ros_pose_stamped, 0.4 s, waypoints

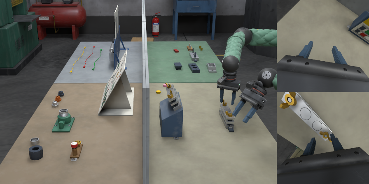R 772 268 970, 0 1 -100, 90 -44 0, 50. L 771 595 1037, 55 28 -79, 44 -90 -1, 65. Camera 1112 2034 1730, 7 -92 -38, -100 -7 -1
right_pose: {position: {x: 0.7716, y: 0.2681, z: 0.9699}, orientation: {x: -0.849, y: -0.528, z: -0.001, w: 0.003}}
right_gripper: {position: 0.0497}
left_pose: {position: {x: 0.7711, y: 0.5950, z: 1.0368}, orientation: {x: -0.921, y: -0.214, z: -0.315, w: 0.078}}
left_gripper: {position: 0.0649}

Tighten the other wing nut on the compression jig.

right_pose: {position: {x: 0.7797, y: 0.2657, z: 0.9664}, orientation: {x: -0.828, y: -0.561, z: -0.002, w: 0.003}}
left_pose: {position: {x: 0.7703, y: 0.5949, z: 1.0374}, orientation: {x: -0.921, y: -0.214, z: -0.315, w: 0.078}}
